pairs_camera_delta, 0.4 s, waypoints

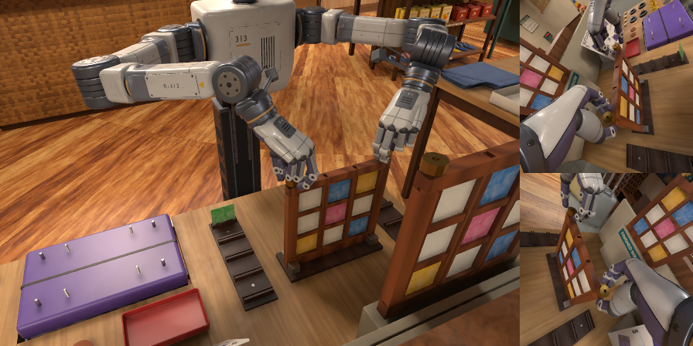R 64 11 718, 1 80 60, 89 26 -37, 29, tips 15 25 124, 24 69 126, 7 69 126, -10 40 65, -21 39 59. L 277 -47 786, 3 80 60, 61 -49 62, 30, tips 15 -24 125, 24 -69 126, 6 -69 126, -10 -41 63, -21 -39 57. Base. Camera 719, -3 -80 -60

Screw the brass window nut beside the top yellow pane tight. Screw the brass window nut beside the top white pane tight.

R: position x=+0 y=+1 z=-1 rotation rx=-0.5 ry=-31.2 rz=-24.3 grip=-13 thumb thumb_x=+0 thumb_y=+6 thumb_z=+0 index index_x=+0 index_y=-9 index_z=+0 middle middle_x=+0 middle_y=-8 middle_z=+0 ring ring_x=+0 ring_y=+0 ring_z=+0 little little_x=+0 little_y=+1 little_z=-1 | L: position x=+0 y=+2 z=+1 rotation rx=-1.1 ry=-37.3 rz=-27.7 grip=-1 thumb thumb_x=+0 thumb_y=-1 thumb_z=+0 middle middle_x=+0 middle_y=-1 middle_z=+0 ring ring_x=+0 ring_y=+0 ring_z=+4 little little_x=+1 little_y=+0 little_z=+1 | base forward=+0 left=+0 turn_left=+0.0
